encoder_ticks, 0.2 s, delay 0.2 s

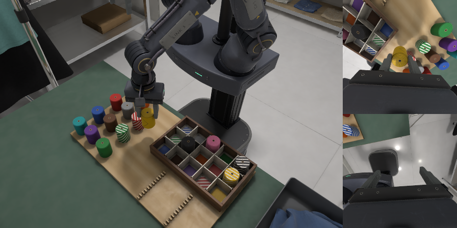R joints -10 -13 -13 121 -24 73 5, 281 -301 261, 0 0 -100, 0 -100 0, 110. L joints -23 40 -18 91 -10 54 57, 502 141 140, 0 0 -100, 67 -74 0, 44. Torso joints 502. Base. Camera 806 611 780, -43 -49 -76, -75 66 -1
1933,1895,1904,3425,1774,2877,2106,110,1781,2498,1844,3089,1930,2662,2701,44,502,0,0,2048

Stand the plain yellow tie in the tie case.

1933,1896,1904,3424,1774,2877,2106,110,1876,2428,1826,3097,1919,2686,2582,39,502,0,0,2048
